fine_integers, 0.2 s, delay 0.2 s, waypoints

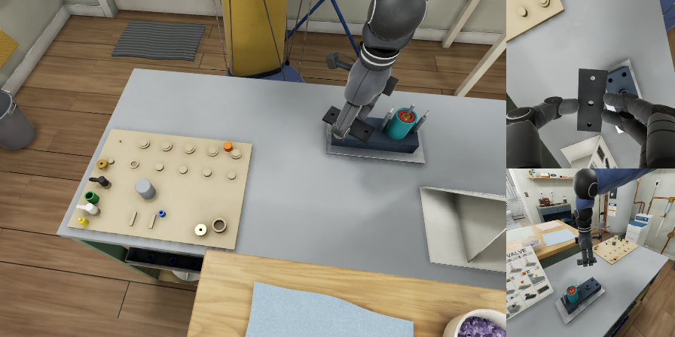R 871 -51 166, 0 0 -100, -63 78 0, 36, tips 0 -30 159, 15 29 160, -15 29 160. Base. Camera 1214 -357 704, -47 11 -88, 26 96 -2
87078,-5123,16580,-10422,29615,4,3570,0,-2957,15905,1517,2867,16008,-1517,2860,16010,0,0,0

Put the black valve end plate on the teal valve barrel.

86547,4349,19580,-14411,27780,28,2120,0,-2463,15654,1517,2386,15871,-1517,2382,15857,2,2,6
